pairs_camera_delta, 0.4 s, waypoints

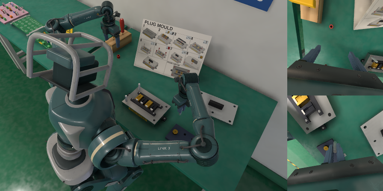R 185 68 990, -2 63 78, 81 -44 38, 11. L -187 -322 1203, 0 60 80, 74 54 -41, 90. Base. Camera 944, 2 -61 -79

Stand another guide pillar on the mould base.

R: position x=-52 y=-45 z=+58 rotation rx=+0.4 ry=-0.1 rz=+0.1 grip=-11 | L: position x=+0 y=+0 z=+0
